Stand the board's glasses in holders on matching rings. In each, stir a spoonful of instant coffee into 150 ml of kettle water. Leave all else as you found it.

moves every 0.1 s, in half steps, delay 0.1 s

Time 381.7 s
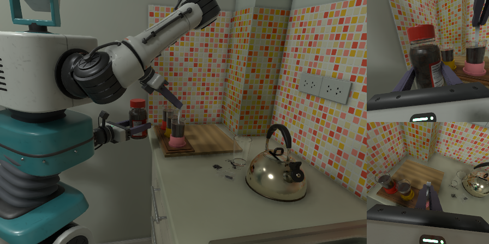C518 R500559485566567535547500412009e509477422 L461586506564500577577500436074e345593472

R479502501e482492515
R474494488
R480490480
R501488487
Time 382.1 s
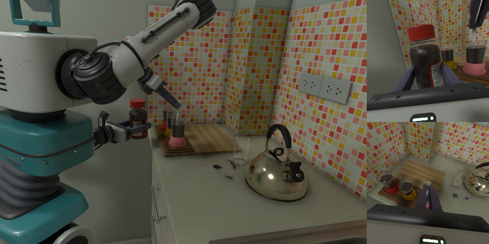C518 R498560486566567535547500412009e506477424 L461586506564500577577500436074e345593472

R523486498
R528488511
R520490518
R497496514
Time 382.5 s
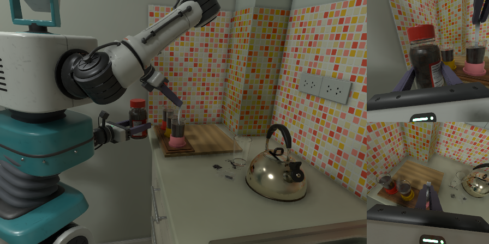C518 R500557485566567535547500412009e509476421 L461586506564500577577500436074e345593472

R477502502
R472506489
R482510479
R503514486
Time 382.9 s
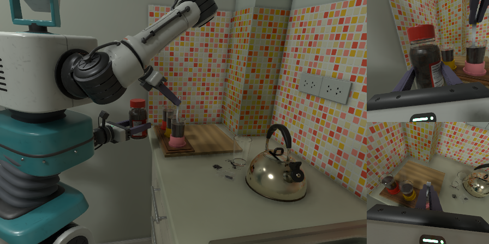C518 R497557485566567535547500412009e507476423 L461586506564500577577500436074e345593472

R520514497
R515512505
R501506508
R496502506
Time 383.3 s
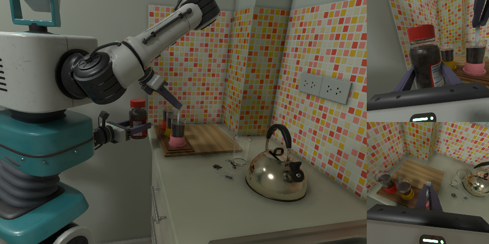C518 R499559484566567535547500412009e508478423 L461586506564500577577500436074e345593472

hold
R500500500
hold
hold
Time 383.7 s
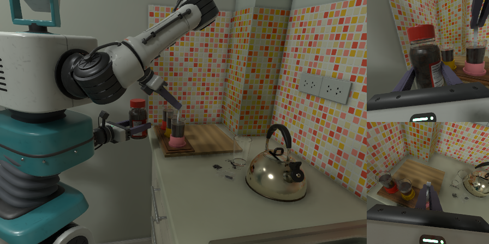C518 R499560485566567535547500412009e508478424 L461586506564500577577500436074e345593472

hold
hold
hold
hold
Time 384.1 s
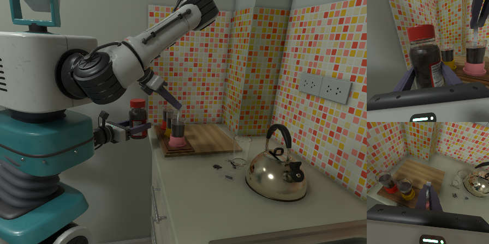C518 R499560485566567535547500412009e508478424 L461586506564500577577500436074e345593472

hold
hold
hold
hold
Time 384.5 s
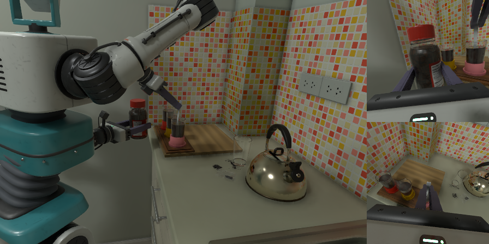C518 R499560485566567535547500412009e508478424 L461586506564500577577500436074e345593472

hold
hold
hold
hold
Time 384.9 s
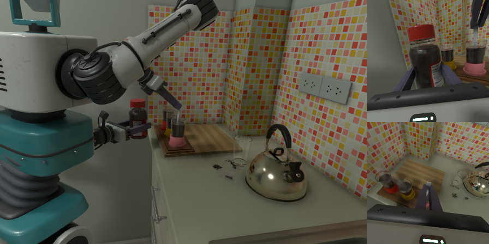C518 R499560485566567535547500412009e508478424 L461586506564500577577500436074e345593472

hold
hold
hold
hold
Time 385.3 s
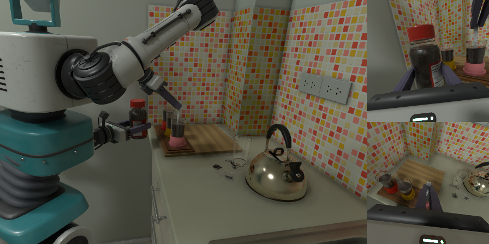C518 R499560485566567535547500412009e508478424 L461586506564500577577500436074e345593472

hold
hold
hold
hold
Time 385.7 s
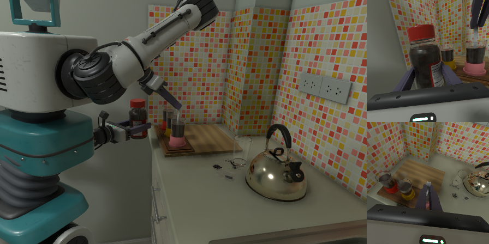C518 R499560485566567535547500412009e508478424 L461586506564500577577500436074e345593472

hold
hold
hold
hold
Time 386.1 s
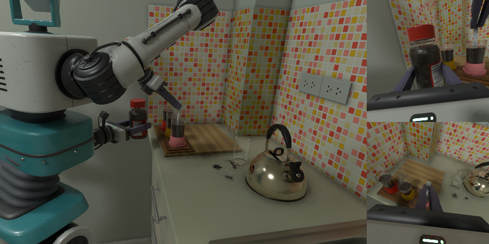C518 R499560485566567535547500412009e508478424 L461586506564500577577500436074e345593472

hold
hold
hold
hold
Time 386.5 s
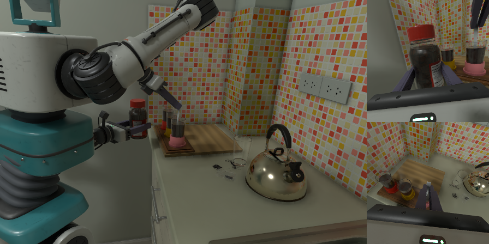C518 R499560485566567535547500412009e508478424 L461586506564500577577500436074e345593472

hold
hold
hold
hold
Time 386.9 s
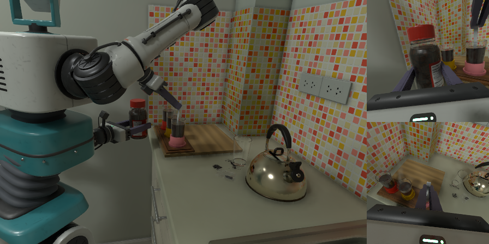C518 R499560485566567535547500412009e508478424 L461586506564500577577500436074e345593472

hold
hold
hold
hold
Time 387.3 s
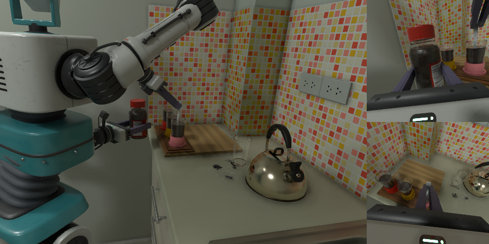C518 R499560485566567535547500412009e508478424 L461586506564500577577500436074e345593472

hold
hold
hold
hold
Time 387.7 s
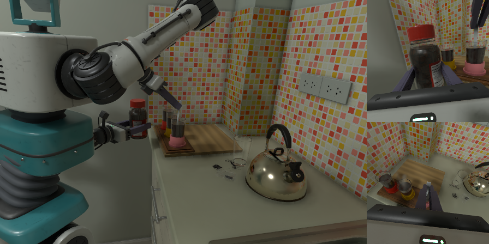C518 R499560485566567535547500412009e508478424 L461586506564500577577500436074e345593472

hold
hold
hold
hold
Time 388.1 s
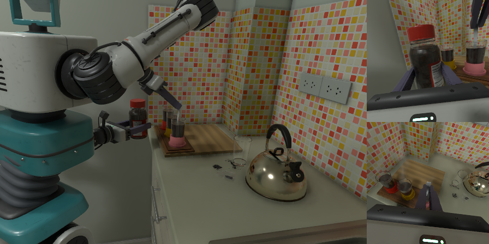C518 R499560485566567535547500412009e508478424 L461586506564500577577500436074e345593472

hold
hold
hold
hold
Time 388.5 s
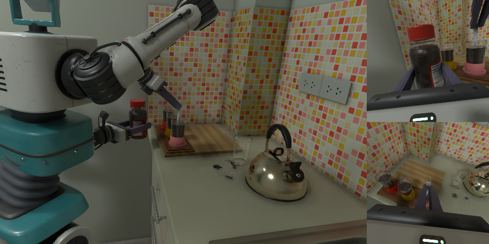C518 R499560485566567535547500412009e508478424 L461586506564500577577500436074e345593472

hold
hold
hold
hold
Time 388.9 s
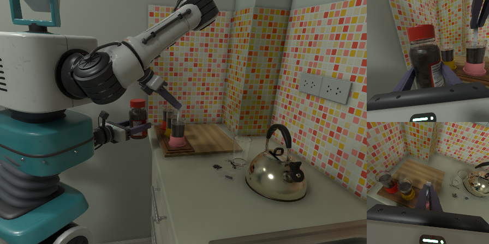C518 R499560485566567535547500412009e508478424 L461586506564500577577500436074e345593472

hold
hold
hold
hold
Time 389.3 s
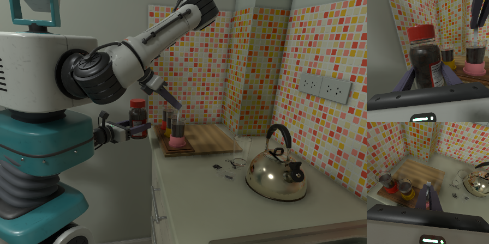C518 R499560485566567535547500412009e508478424 L461586506564500577577500436074e345593472

hold
hold
hold
hold
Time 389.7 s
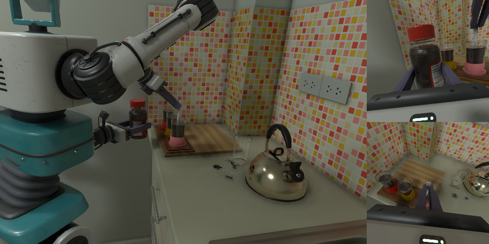C518 R499560485566567535547500412009e508478424 L461586506564500577577500436074e345593472

hold
hold
R500492500
R500480500e497486491
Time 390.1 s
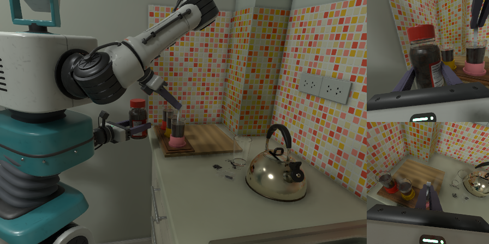C518 R499560485566567535547500412009e508478424 L461586506564500577577500436074e345593472

R500464500e495478481
R500450500
R500436500
R499428498
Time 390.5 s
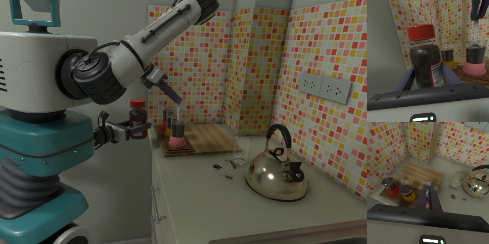C518 R499552485566567535547500412009e507474419 L461586506564500577577500436074e345593472

R502430493496498500500
R503440486489496500500
R506460470479492501500
R509480454467488504500e509492462
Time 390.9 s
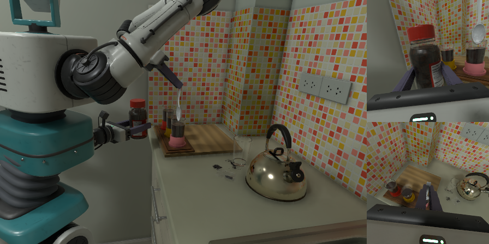C518 R499537483565568533549496413009e508469411 L461586506564500577577500436074e345593472

R514506435455484506500e516502464
R516528423447480507500e524514468
R517546419444476510500e526524473
R514556418445476512500
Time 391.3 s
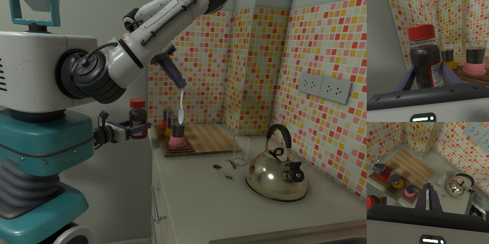C518 R502538470559579518560472425009e512470403 L461586506564500577577500436074e345593472

R514564418445474514500
R515572420447474518500
R514576422451476518500
R512578423454476519500
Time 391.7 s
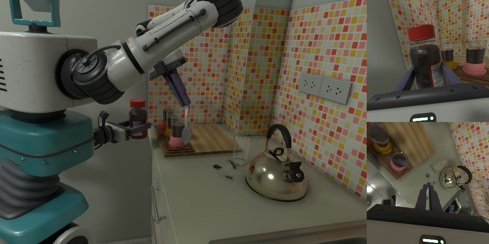C518 R505552452548587493576454455009e519478399 L461586506564500577577500436074e345593472

R511578427455474521500
R511578427457476522500e524542489
R513578427459476526500e519542489
R512576429459476528500
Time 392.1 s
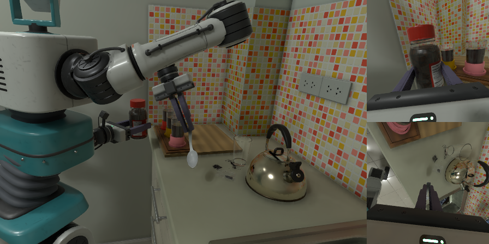C518 R508570435537588470589457487009e525489397 L461586506564500577577500436074e345593472

R512576429461476527500
R511574427462478529500
R511572432464480530500
R510568441470482528500e513556495
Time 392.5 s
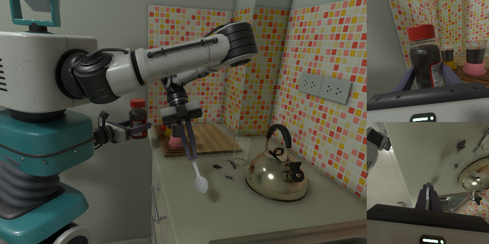C518 R511587419526582448597478514009e528500395 L461586506564500577577500436074e345593472

R509560456478486521500e509550501
R507550472486490514500e505534502
R501538487e502526506
R499528496e503520501
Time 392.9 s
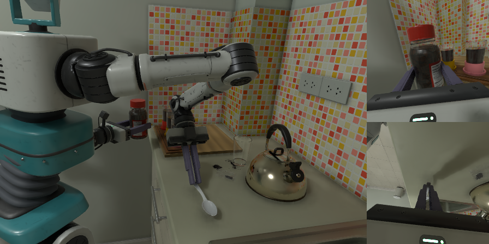C518 R513601409519575436596499527009e530510396 L461586506564500577577500436074e345593472

R500518500e502516499
R500508500500500500516e501516497
R501502502e501508497
hold
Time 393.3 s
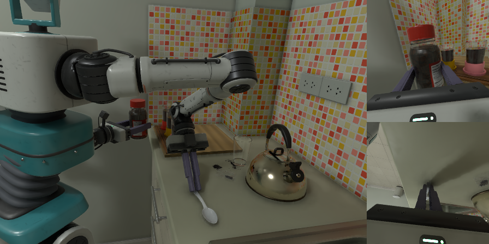C518 R513605408519574436596499527009e531514396 L461586506564500577577500436074e345593472

hold
hold
hold
R498490501 L502496493500504500500
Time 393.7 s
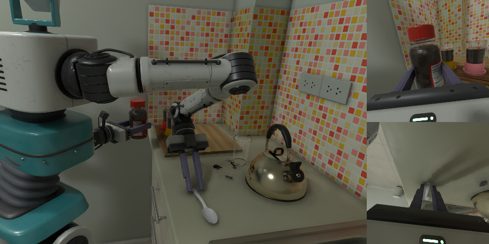C518 R513605408519574436596499527025e531514396 L461586506564500577577500436074e345593472

R497478503502502499540 L504492488500510500500
R490462512507508495540 L509486478500518500500
R481448524511516489540 L511482466500524500500
R472438538515526484523 L514478456500530500500
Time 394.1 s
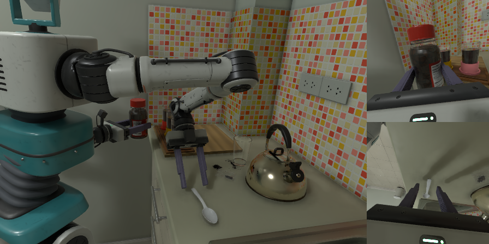C518 R512600410518576437597497525065e531512394 L462584503570500572572500430074e343592474

R463434550518532480500 L516474451500536500500
R459432556519536478500e491458522 L517474449500538500500
R458430558521540477500e489456523 L515474448501538497500
R458430558522542479500e487456522 L512476453501534497500
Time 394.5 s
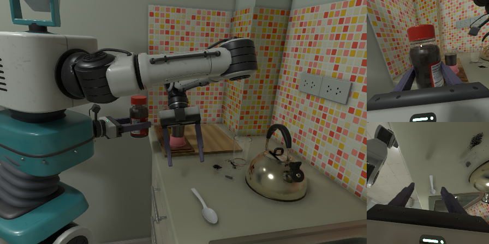C518 R504586420516582444598481500088e530505396 L466579493586501551551500414074e337588482

R459430556523542481500e484454521 L509482462500528500500
R460428558522540483500e482452520 L507486474500518500500
R458428558520542486500 L504490483500510500500
R458428558520544486500 L501494491500506500500
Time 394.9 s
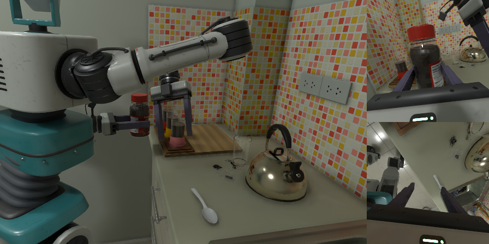C518 R496572431513588454591470470088e526494401 L468575485594500533533500406074e334583489

R458430558520544486500
R456432559520544486500
R457434561521546488500 L501500502
R455438564522550490500
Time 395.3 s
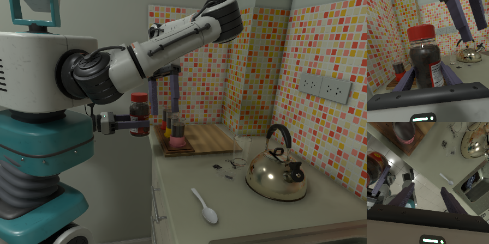C518 R485554446510594466568469434088e520484406 L468575483596500529529500404074e333582490

R454442566521552492500e461452521
R450452568521554494500
R450462568521556494500
R451476569522556496500
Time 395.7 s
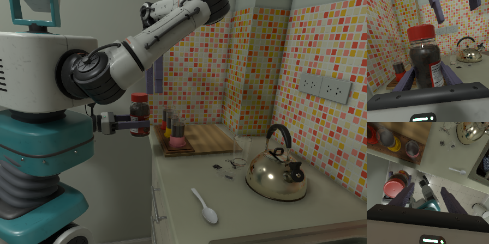C518 R475541461505598479534479408088e512474411 L468575483596500529529500404074e334582490

R451490569521554499500
R457502561517548500500
R464508552515542501500
R475510537511530502500
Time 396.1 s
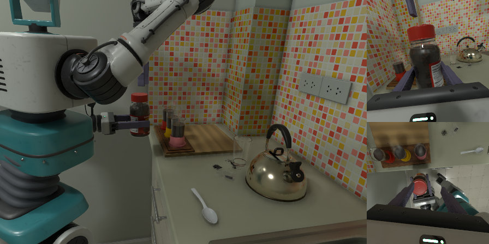C518 R465538474502600491498491400088e504469417 L468575483596500529529500404074e334582490

R484508521507518502500
R493504509504508500500
hold
hold
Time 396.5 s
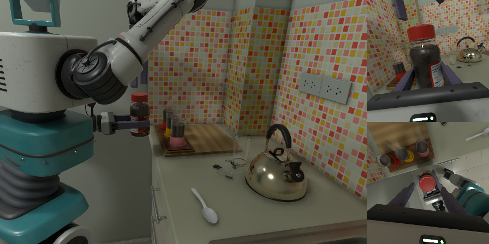C518 R460540481500600498478498403088e501468419 L468575483596500529529500404074e334582490

R502506499
R500516500
R500530500
R499542498
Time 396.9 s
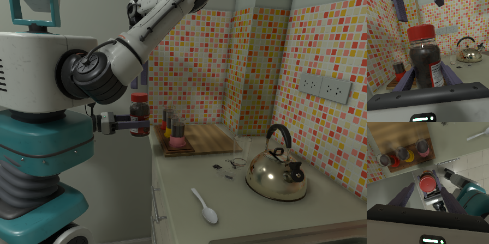C518 R460541481500600499478499402088e502468420 L468575483596500529529500404074e333582490

R499546498
R500542500
R500532500
R500520500
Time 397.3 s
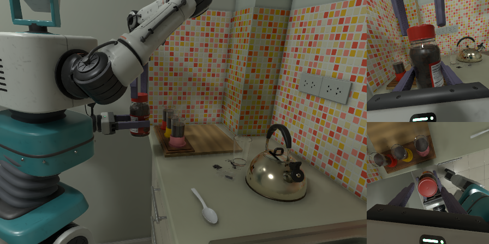C518 R460550481500600499478498402088e503471422 L468575483596500529529500404074e334582490

R500508500
hold
hold
R500500500500500500460
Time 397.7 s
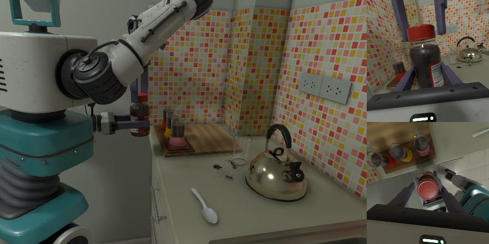C518 R460553481500600499478499402088e503472422 L468575483596500529529500404074e333582490

R500500500500500500460
R500500500500500500460
R499500498500500500460
R499500498500500500490
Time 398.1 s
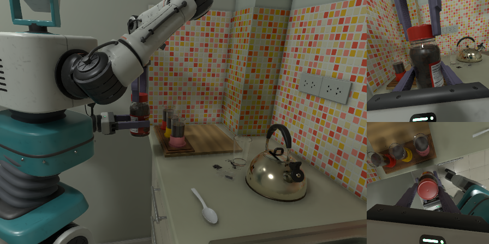C518 R460553481500600499478499402064e504472422 L468575483596500529529500404074e334582490

R498498501500500500490 L500498500
R500498500500500500490
hold
hold
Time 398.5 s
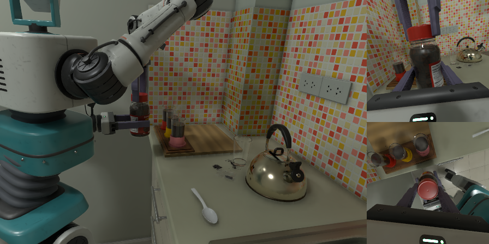C518 R460553481500600499478499402064e503472422 L468575483596500529529500404074e333582490

hold
hold
L500500500500500500540
L500500500500500500540
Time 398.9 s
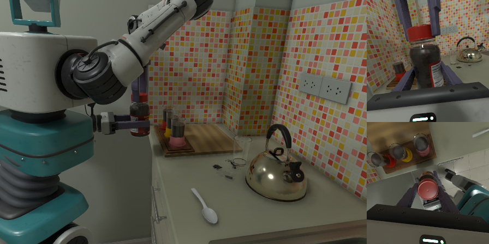C518 R460553481500600499478499402064e504472422 L468575483596500529529500404074e334582490

L500500500500500500540
L500500500500500500540
L500502500498500501527
R498498501
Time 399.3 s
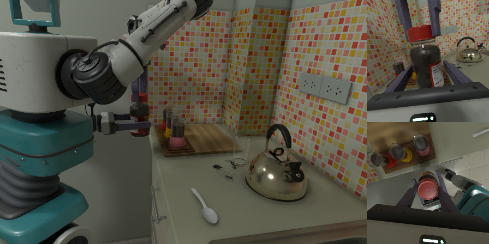C518 R460554481500600499478499402064e504472422 L468574483596499529529500404112e334582490

hold
hold
L499500498
hold
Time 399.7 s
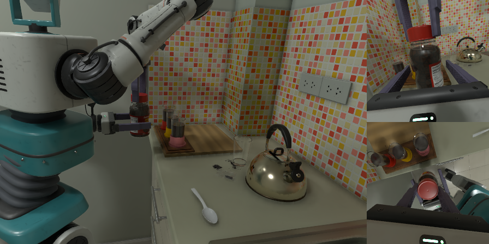C518 R460554481500600499478499402064e503472422 L468575483596500529529499404118e334582490

hold
hold
R502486499
R506472500500498500500
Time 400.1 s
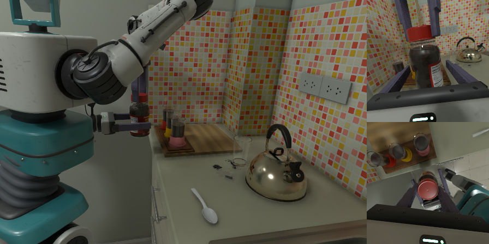C518 R460554481500600499478499402064e503472422 L468575483596500529529500404118e334582490

R511452502500496500500e494484485
R518432504500496500500
R528418500500494500500
R538418492502490499500
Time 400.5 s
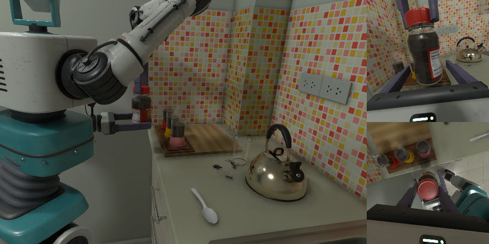C518 R463544482500600498480498402064e503469419 L468575483596500529529499404118e334582490

R552436479502488499500
R565458467500488500500
R574484458500488500500
R577506450499486498500
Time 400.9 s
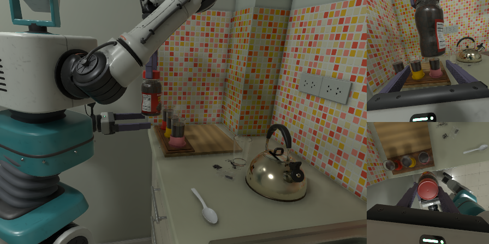C518 R474530477499600499489499401064e507469411 L468575483596500529529499404118e334582490

R577522444499484498500
R577528444500484500500
R577532444498482501500e537540433
R576534446497480499500e532540437
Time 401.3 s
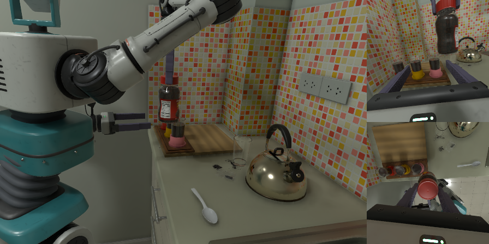C518 R491534466500600500501500400064e518477396 L468575483596500529529500404118e334582490

R574540453499482498500e530546442
R572550458500484500500e525550446
R565562463500486500500
R556570466499488498500
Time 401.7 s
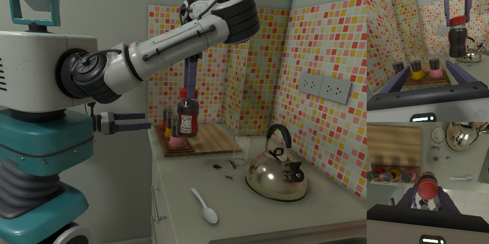C518 R508544455500600500515500401064e525487383 L468575483596500529529500404118e333582490

R547576472499492498500
R540574476500494500500
R532566482500496500500
R521554488
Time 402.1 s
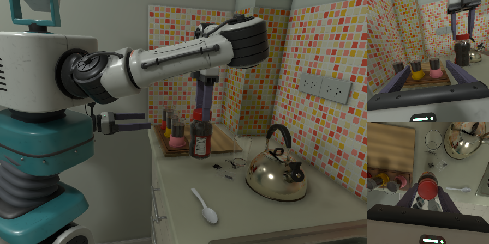C518 R520561448500600500522500402064e528498374 L468575483596500529529500404118e334582490

R511538494500498500500
R503524497
R500512500
R498506501500500500528
